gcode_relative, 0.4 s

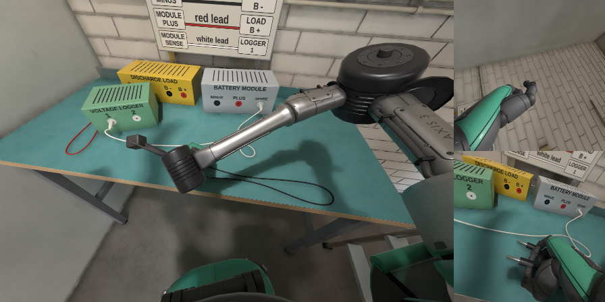R 439 36 8, 17 30 -94, 87 -49 0, 3, tips 18 34 106, 18 59 108, 6 44 66, -10 40 58, -21 41 53. L 332 164 746, 50 -70 51, -80 -60 -3, 0, tips 52 -88 73, 17 -80 125, 4 -87 125, -13 -88 121, -28 -92 108. Base. Head -12 40. Camera 157 -17 398, 63 -16 -76, -20 -98 4

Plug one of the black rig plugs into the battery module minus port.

T1 G91 G1 X0.2 Y0.1 Z24.3 A0.0 B0.0 C0.0 S0.0
T1 M100 (middle) 0.0 0.0 -1.4
T1 M100 (ring) 0.3 0.9 -1.7
T1 M100 (little) -0.3 0.4 -1.0
T2 M100 (thumb) -0.9 0.2 -1.2
